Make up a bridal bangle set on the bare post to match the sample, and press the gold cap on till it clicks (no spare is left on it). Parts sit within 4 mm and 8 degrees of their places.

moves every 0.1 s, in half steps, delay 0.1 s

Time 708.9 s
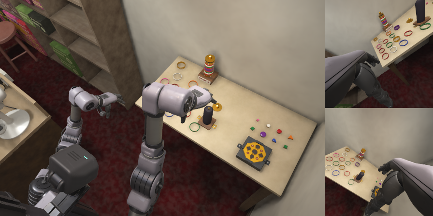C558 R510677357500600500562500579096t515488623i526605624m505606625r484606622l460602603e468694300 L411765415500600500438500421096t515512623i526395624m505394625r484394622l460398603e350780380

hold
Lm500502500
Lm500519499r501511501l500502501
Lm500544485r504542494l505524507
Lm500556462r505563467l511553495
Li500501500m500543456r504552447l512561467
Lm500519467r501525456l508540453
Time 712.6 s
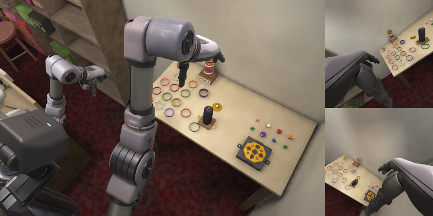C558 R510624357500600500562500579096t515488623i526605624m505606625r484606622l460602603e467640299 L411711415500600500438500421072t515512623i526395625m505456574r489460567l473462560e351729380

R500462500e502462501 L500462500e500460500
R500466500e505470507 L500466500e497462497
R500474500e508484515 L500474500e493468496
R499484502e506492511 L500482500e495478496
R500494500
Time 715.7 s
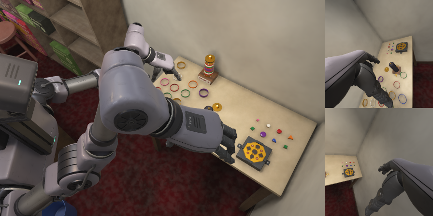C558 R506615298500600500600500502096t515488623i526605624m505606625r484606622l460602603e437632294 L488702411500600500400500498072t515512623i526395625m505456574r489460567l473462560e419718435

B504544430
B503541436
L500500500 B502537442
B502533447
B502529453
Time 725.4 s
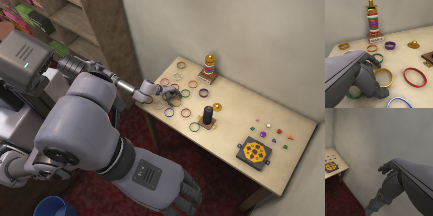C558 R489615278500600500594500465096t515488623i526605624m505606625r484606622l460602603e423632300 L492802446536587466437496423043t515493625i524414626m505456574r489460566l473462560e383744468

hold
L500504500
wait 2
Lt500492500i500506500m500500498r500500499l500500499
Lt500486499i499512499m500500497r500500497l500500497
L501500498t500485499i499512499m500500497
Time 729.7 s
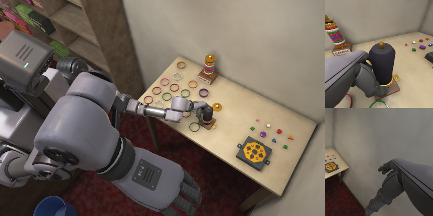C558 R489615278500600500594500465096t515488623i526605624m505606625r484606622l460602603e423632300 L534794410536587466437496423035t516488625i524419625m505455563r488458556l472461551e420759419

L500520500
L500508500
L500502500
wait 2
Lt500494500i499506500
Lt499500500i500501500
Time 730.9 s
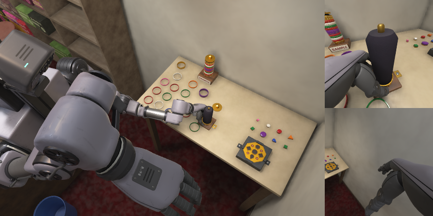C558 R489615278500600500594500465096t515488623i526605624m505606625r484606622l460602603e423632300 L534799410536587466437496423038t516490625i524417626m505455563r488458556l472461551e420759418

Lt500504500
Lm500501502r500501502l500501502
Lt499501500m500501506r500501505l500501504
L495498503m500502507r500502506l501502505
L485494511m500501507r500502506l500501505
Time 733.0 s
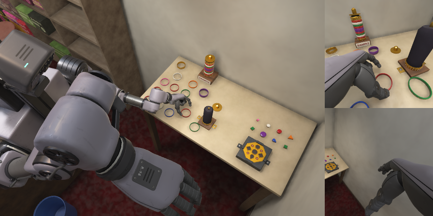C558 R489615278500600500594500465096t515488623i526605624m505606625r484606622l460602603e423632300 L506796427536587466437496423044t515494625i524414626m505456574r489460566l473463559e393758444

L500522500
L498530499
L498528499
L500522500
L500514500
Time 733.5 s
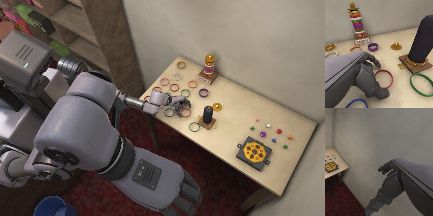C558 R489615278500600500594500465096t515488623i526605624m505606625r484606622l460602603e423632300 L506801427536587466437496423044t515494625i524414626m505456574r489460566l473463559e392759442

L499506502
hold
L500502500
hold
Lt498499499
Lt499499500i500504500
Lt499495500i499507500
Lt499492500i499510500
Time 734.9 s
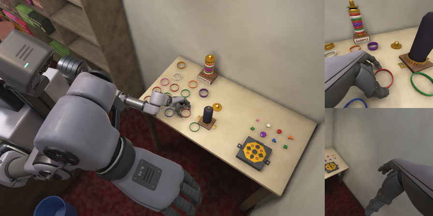C558 R489615278500600500594500465096t515488623i526605624m505606625r484606622l460602603e423632300 L506803427536587466437495423038t516491625i523421626m505456573r489460566l473463559e392759442

L498476499t500487499i499512498m500500497r500500497
L501452498m500500497r500500497l500500498
L507432498m500500497l500500498
L512418495m500500497r500500497l500500498
L519406490
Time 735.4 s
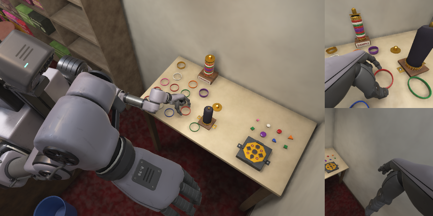C558 R489615278500600500594500465096t515488623i526605624m505606625r484606622l460602603e423632300 L506793427536587466437496422037t514491624i523423625m505456568r489460561l473463555e394758445

L526404485t502487500m500500497r500499497l500499498
L537406479
L549416474m500500497r500499498l500499498
L560424467
L568438461
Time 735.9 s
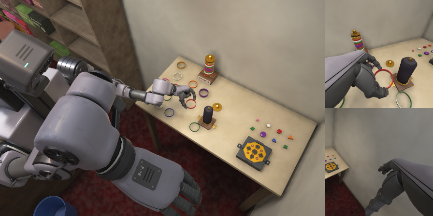C558 R489615278500600500594500465096t515488623i526605624m505606625r484606622l460602603e423632300 L514769422536587466437496422036t514491625i523423625m505456564r488459557l473462553e408757443

L578458456t503488499m500499499r500499499l500499499
L573478458
L558494466
L535506480
L516512490
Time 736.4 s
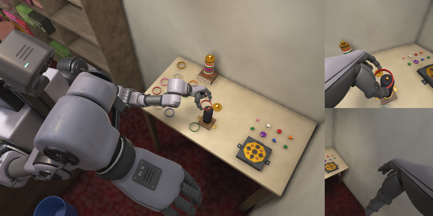C558 R489614278500600500594500465096t515488623i526605624m505606625r484606622l460602603e423632300 L533759412536587466437495423037t516491624i523423625m505455562r488458556l472461551e428755423

L507510498
L501506498
L500502500
hold
hold
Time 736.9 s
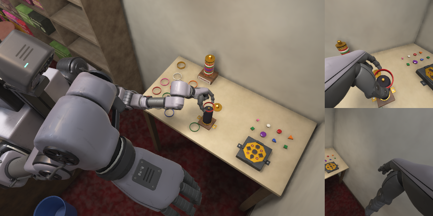C558 R489615278500600500594500465096t515488623i526605624m505606625r484606622l460602603e423632300 L535761411536587466437496423037t516491624i523423625m505455562r488458556l472461551e429755421

L499508502
L500516503
L500526503
L500532500
L498540499
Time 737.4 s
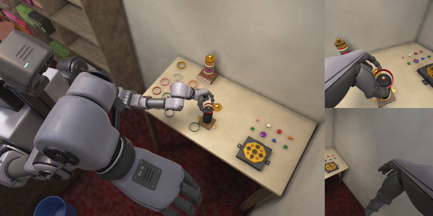C558 R489615278500600500594500465096t515488623i526605624m505606625r484606622l460602603e423632300 L535765411536587466437496423037t516491624i523423625m505455562r488458556l472461551e428755421

L500548500
L500562500
L500574500
L500580500
L499578502
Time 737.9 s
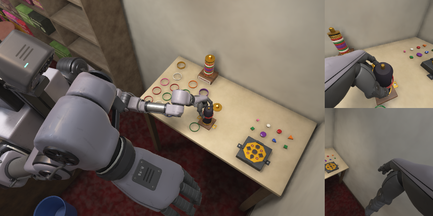C558 R489615278500600500594500465096t515488623i526605624m505606625r484606622l460602603e423632300 L535781411536587466437495423037t516491624i523423625m505455562r488458556l472461551e423757421

L497564500
L500550500
L500530500
L500516500
L500508500
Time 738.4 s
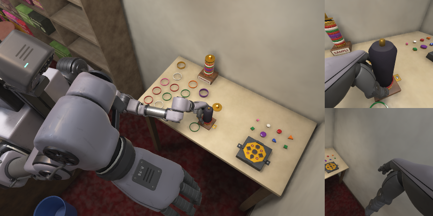C558 R489615278500600500594500465096t515488623i526605624m505606625r484606622l460602603e423632300 L535795411536587466437496423037t516491624i523423625m505455562r488458556l472461551e421758419

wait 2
Lt501491500i499509499r500499500l500499500
Lt501497500i500503500
Lt500501500i500499500r500501500l500501500
Lr500501500l500501500
Lt500501500i500499500
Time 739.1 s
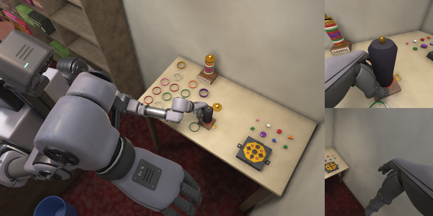C558 R489615278500600500594500465096t515488623i526605624m505606625r484606622l460602603e423632300 L535795411536587466437496423039t516492624i523421626m505455562r488458556l472460551e421759419

Lt500501500
Lt500503500i500497500
Lt500504500i501494500m500501503r500501503l500501502
Lt500503500i501494500m500501506r500501505l500501505
Lt499500500r500501507l500502505
L499500502t499498500i500498500m500500506r500501506l500501505
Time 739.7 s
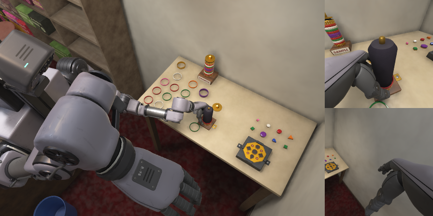C558 R489615278500600500594500465096t515488623i526605624m505606625r484606622l460602603e423632300 L535795411536587466437496423046t516496624i524415626m505456567r489459560l473462554e421759419

L488498508t500497500m500500506r500501505l500500504
L473496516t500498500m500500505r500500503
L451494526500498500500
L433492535500494500500
L415494540500490500500m500500501
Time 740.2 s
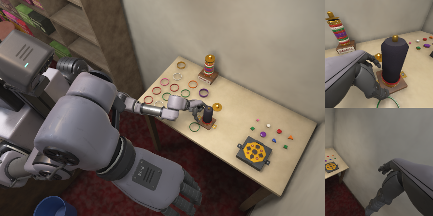C558 R489615278500600500594500465096t515488623i526605624m505606625r484606622l460602603e423632300 L528794415536587466438496422044t515494624i524414626m505456573r489460566l473462559e415760424

L408494542500490500500
L404496544500490500500
L405496543500488500500
L404498541499488502500
L404498541500490500500
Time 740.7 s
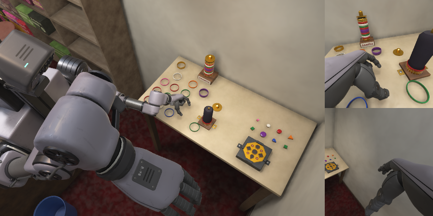C558 R489615278500600500594500465096t515488623i526605624m505606625r484606622l460602603e423632300 L503793427540587471446496416044t515494624i524414626m505456574r489460566l473462559e393760439

L404500541500490500500
L405502540500490500500
L404502541500488500500
L408504540499490502500
L416508536499492502500
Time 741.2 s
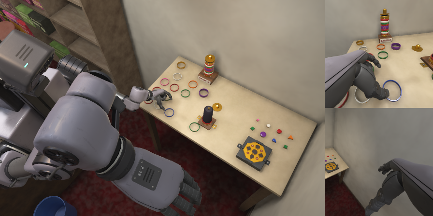C558 R489615278500600500594500465096t515488623i526605624m505606625r484606622l460602603e423632300 L477793438543587475455496411044t515494624i524414626m505456574r489460566l473462559e370751456

L436510529500494500500
L460512516
L481510507
hold
L499502502
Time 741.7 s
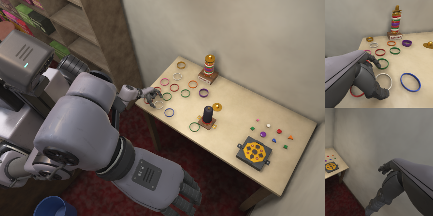C558 R489615278500600500594500465096t515488623i526605624m505606625r484606622l460602603e423632300 L464795443544587476458496409044t515494624i524414626m505456574r489460566l473462559e359740464

hold
hold
L501516498
L503530500
L501532498
L500526500
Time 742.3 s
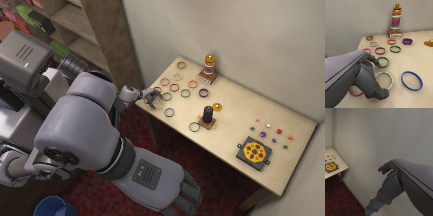C558 R489615278500600500594500465096t515488623i526605624m505606625r484606622l460602603e423632300 L464799443543587476458496409044t515494624i524414626m505456574r489460566l473462559e358742462

L500518500
L500510500
L500504500
hold
L500504500502498501500
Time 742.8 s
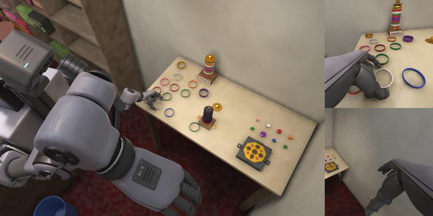C558 R489615278500600500594500465096t515488623i526605624m505606625r484606622l460602603e423632300 L465803443544587476458496409044t515494624i524414626m505456574r489460566l473462559e358743460

hold
hold
Li500502500
Lt499495500i499505500
Lt499492500i499509500
Lt499489500i499505500
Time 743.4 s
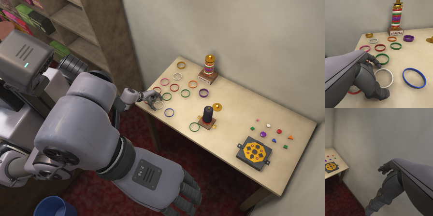C558 R489615278500600500594500465096t515488623i526605624m505606625r484606622l460602603e423632300 L465803443543587476459495409043t516494624i524416626m505456574r489460566l473462559e358744459

Li499505500
Lt499500500i500502500
Lt499496500i499506499m500500499r500500499l500500499
Lt499492500i499510499m500500497r500500497l500500497
L500500500t499489500i499511499
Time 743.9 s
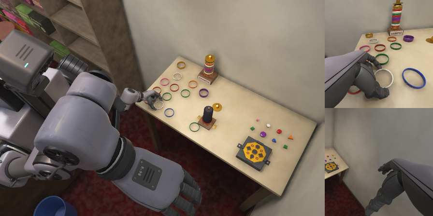C558 R489615278500600500594500465096t515488623i526605624m505606625r484606622l460602603e423632300 L465803443543587476459495409038t516492624i523422625m505456574r489460565l473462559e358744459

L501490498t499487500i499511499m500500497r500500497
L505476497t500486499m500500497r500500497l500500498
L519456493500502500500t502487499i499511498m500500497l500500498
L533440486i499512498m500500497r500500497l500500498
L551432478501504498500t503488499m500500497r500499497l500499498
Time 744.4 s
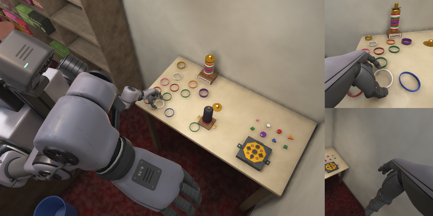C558 R489615278500600500594500465096t515488623i526605624m505606625r484606622l460602603e423632300 L467796442543587476458495409036t514490624i523422626m505456569r489460561l473462555e360743461

L563432470501504498500
L571436466500504500500m500500497r500499498l500499498
L577440466500504500500
L577446466500504500500m500500497r500499498l500499498
L581448461500506500500
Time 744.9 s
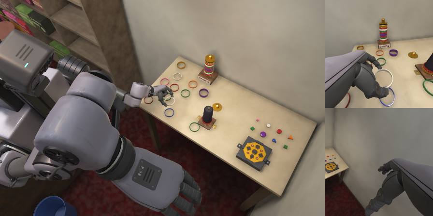C558 R489615278500600500594500465096t515488623i526605624m505606625r484606622l460602603e423632300 L485779434543587475455496411036t515491624i523423626m505456565r488458557l473461552e377751457

L582452463
L582454463500504500500m500499499r500499499
L581458461500504500500
L585460460500504500500
L586464461501504498500
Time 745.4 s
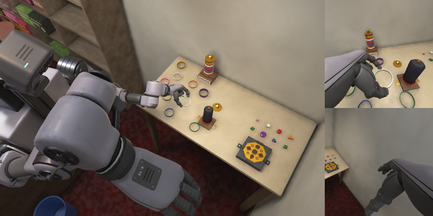C558 R489615278500600500594500465096t515488623i526605624m505606625r484606622l460602603e423632300 L507766424541587473451495413037t515491624i523423626m505455563r488457555l472460551e402759439

L586468461501504498500
L586472461500504500500
L584480461500504500500
L567492468
L545504478500502497500
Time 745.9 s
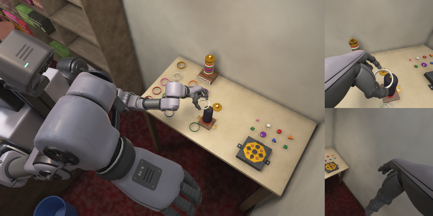C558 R489614278500600500594500465096t515488623i526605624m505606625r484606622l460602603e423632300 L530759413540587471448496415037t515491624i523423626m505455563r488457555l472460551e425756420

L525512490
L511512496
hold
hold
hold
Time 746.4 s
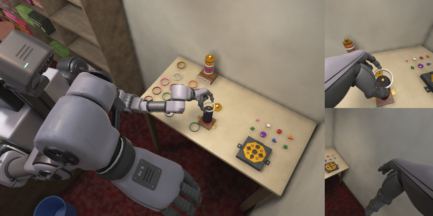C558 R489615278500600500594500465096t515488623i526605624m505606625r484606622l460602603e423632300 L535761410540587471447496415037t515491624i523423626m505455563r488457555l472460551e430755416

L499510502
L499518502
L498528499
L500532500t503488499
L500538500
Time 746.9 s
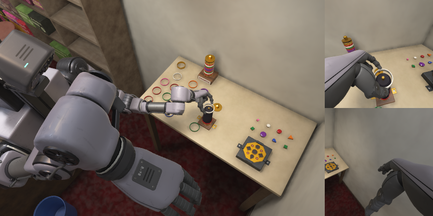C558 R489615278500600500594500465096t515488623i526605624m505606625r484606622l460602603e423632300 L535765410540587471447496415037t515491624i523423626m505455563r488457555l472460551e428755416

L499546502
L498556499
L500566500
L500572500
L499572502
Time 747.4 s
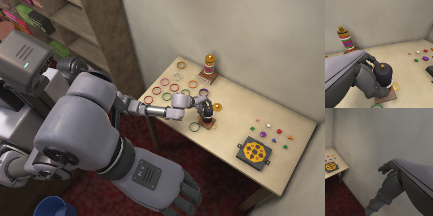C558 R489615278500600500594500465096t515488623i526605624m505606625r484606622l460602603e423632300 L535780411540587471447496415037t516491624i523423626m505455563r488457555l472460551e424757416

L500560500
L500544500
L500528500
L500516500
L500508500
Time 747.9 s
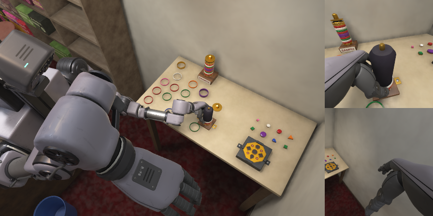C558 R489615278500600500594500465096t515488623i526605624m505606625r484606622l460602603e423632300 L535793411540587471447496415037t516491624i523423626m505455563r488457555l472460551e421759415

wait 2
Lt500491500i499509499
Lt500497500i500503500
Lt500501500i500499500
hold
Lt500501500i500499500
Lt500501500i500499500
Lt500503500i500497500
Lt500504500i501493500m500501503r500501503l500501502
Lt499503500m500501506r500503506l500501504
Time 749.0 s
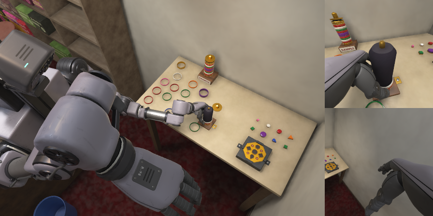C558 R489615278500600500594500465096t515488623i526605624m505606625r484606622l460602603e423632300 L535793411540587471447496415042t516494624i524419626m505455563r488457555l472460551e421759415

Lt499500500m500500507r500502507l500501504
L499498502t499498500m500500506r500502506l500501505
L492496509m500500506r500500505l500501504
L483496520l500501504
L473496540t500499500r500500502
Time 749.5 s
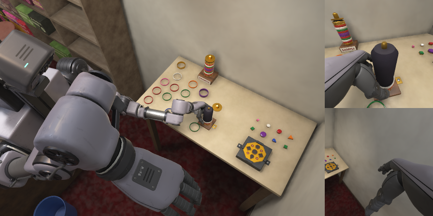C558 R489614278500600500594500465096t515488623i526605624m505606625r484606622l460602603e423632300 L534793412540587471447496415044t515494624i524414626m505456572r489460564l473462558e421759416

L465494559m500500501
L457494574
L455496580
L456500581
L457500584
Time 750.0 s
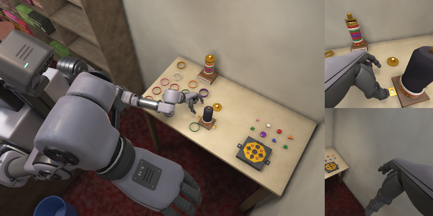C558 R489615278500600500594500465096t515488623i526605624m505606625r484606622l460602603e423632300 L523792429541587471447496415044t515494624i524414626m505456574r489460566l473462560e411759434

L455500586
L457502584
L458506583
L459508581
L466510571
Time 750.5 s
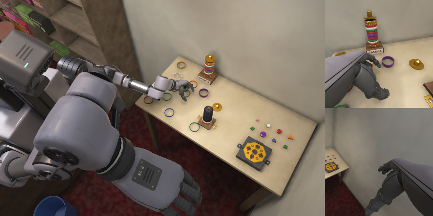C558 R489615278500600500594500465096t515488623i526605624m505606625r484606622l460602603e423632300 L512793452540587471447496415044t515494624i524414626m505456574r489460566l473462560e400748462

L473512556
L484512534
L493510515
L496506505
hold
